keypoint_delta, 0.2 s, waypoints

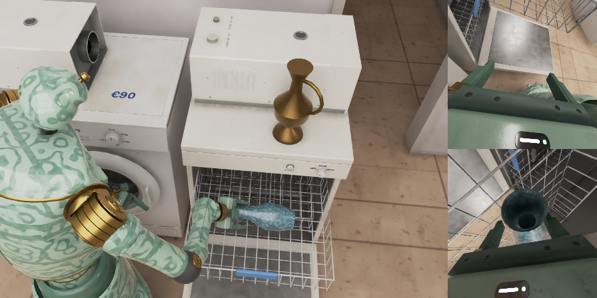R 83 1364 814, 69 65 31, 12 -53 84, 80. L -315 1397 811, 74 61 -28, -22 -17 -96, 110. Camera 1420, 0 77 64, 100 -1 0

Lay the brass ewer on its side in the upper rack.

R480471489500499502500497502 L499501500500499500500498500
